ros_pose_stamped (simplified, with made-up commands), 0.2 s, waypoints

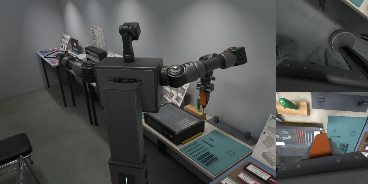R 414 -418 284, 1 0 -100, -41 -91 -1, 42. L 369 365 232, 0 0 -100, -44 -90 0, 20. Base. Camera -1128 -416 1054, 87 28 -42, 27 -96 -7
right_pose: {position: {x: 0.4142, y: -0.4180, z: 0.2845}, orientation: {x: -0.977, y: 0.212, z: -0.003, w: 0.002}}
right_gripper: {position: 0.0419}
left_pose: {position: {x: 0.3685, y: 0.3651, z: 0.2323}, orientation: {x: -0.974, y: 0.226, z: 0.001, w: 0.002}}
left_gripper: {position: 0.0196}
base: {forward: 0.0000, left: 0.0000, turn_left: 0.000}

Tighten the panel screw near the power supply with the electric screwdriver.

right_pose: {position: {x: 0.4149, y: -0.4171, z: 0.2856}, orientation: {x: -0.977, y: 0.213, z: -0.002, w: 0.001}}
right_gripper: {position: 0.0319}
left_pose: {position: {x: 0.3686, y: 0.3661, z: 0.2317}, orientation: {x: -0.974, y: 0.226, z: 0.001, w: 0.002}}
base: {forward: 0.0002, left: 0.0000, turn_left: 0.000}
